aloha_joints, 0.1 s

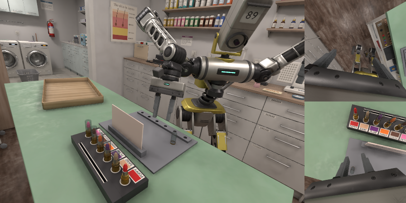R joints -11 133 3 117 -71 53 57, 417 -373 162, 29 -13 -95, -41 -91 0, 36. L joints -17 136 46 110 138 -92 46, 337 222 305, 0 0 -100, 0 -100 0, 110. Torso joints 326. Base. Camera 884 -457 398, -92 9 -37, 6 99 9
[-0.289, 2.373, 0.796, 1.912, 2.407, -1.601, 0.801, 1.00, -0.198, 2.323, 0.059, 2.040, -1.248, 0.919, 1.002, 0.33, 0.326, 0.000, 0.000, 0.000]

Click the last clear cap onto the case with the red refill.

[-0.289, 2.372, 0.795, 1.914, 2.406, -1.599, 0.802, 1.00, -0.179, 2.321, 0.146, 2.221, -1.354, 0.984, 1.344, 0.33, 0.326, 0.000, 0.000, 0.000]
